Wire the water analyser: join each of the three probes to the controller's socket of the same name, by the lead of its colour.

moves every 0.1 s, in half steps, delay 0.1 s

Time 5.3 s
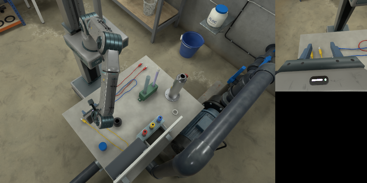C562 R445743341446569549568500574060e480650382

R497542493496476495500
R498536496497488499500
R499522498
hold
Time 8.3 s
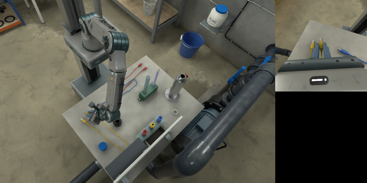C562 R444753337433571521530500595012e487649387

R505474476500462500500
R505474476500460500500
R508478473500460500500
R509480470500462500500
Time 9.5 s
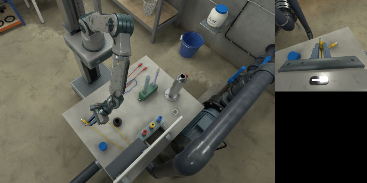C562 R450743318439571464449500586012e491637399

R515496465500462500500
R515496465499462498500
R515496465499462498500
R515498465500462500500
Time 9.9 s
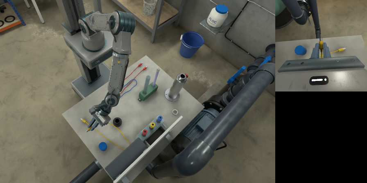C562 R453742312450571450430500571012e492637400

R515500465500460500500
R516500467500460500500
R517498469500462500500
R519496468500462500500e564566511
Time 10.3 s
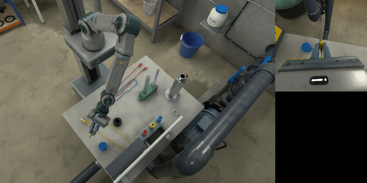C562 R456742304468571437411500546012e502644402

R520496465500462500500
R518496466499462498500
R519498468499460498500
R519498468498460501500
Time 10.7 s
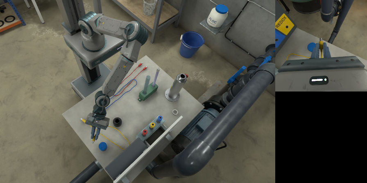C562 R461742297486571431402500520012e509655402

R520500470498460501500
R520500470500462500500
R520500472499462498500
R518500472499462498500
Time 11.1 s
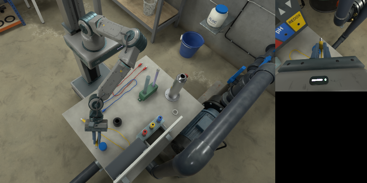C562 R465742291506571429400500492012e506659396

R518500472500460500500
R520502472502460499500
R521502473502462499500e470518465
R522502475500462500500
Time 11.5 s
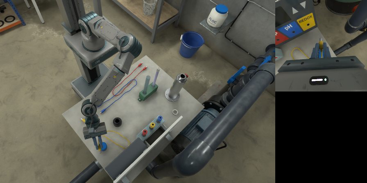C562 R468742286523571433405500468012e502661391

R522502475500462500500
R522502475499462498500
R522502480499462498500
R522504481500466500500
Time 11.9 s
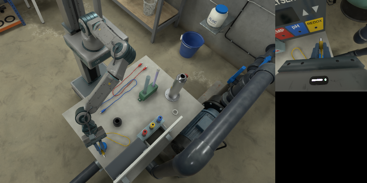C562 R474742281542571443420500440012e493666382

R522504480500476500500
R521504478500488500500
R513504485
hold
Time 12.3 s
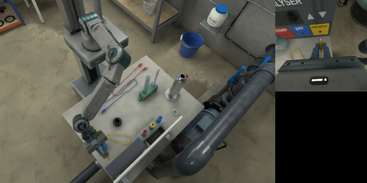C562 R478743277548571448427500432012e489670379

hold
hold
R507498495500498500500
R512498488
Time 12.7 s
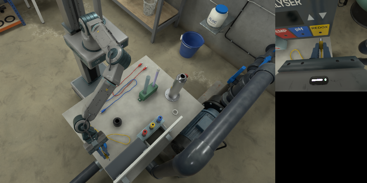C562 R478743276548571448427500431012e489670379

R514498483503498501500
R516498482
R514498483
R515500485
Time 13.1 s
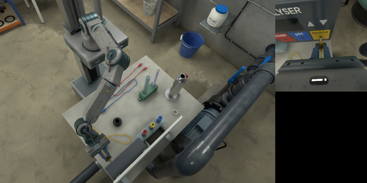C562 R481743273548572450428500431012e488671378

R514502483
R516500482
R515502485
R515502485
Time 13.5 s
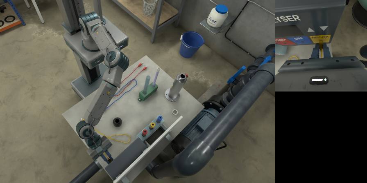C562 R483743270548572450428500431012e487673377

R511502486
R512502488
R510502489497500499500
hold
R510502489
R511502491
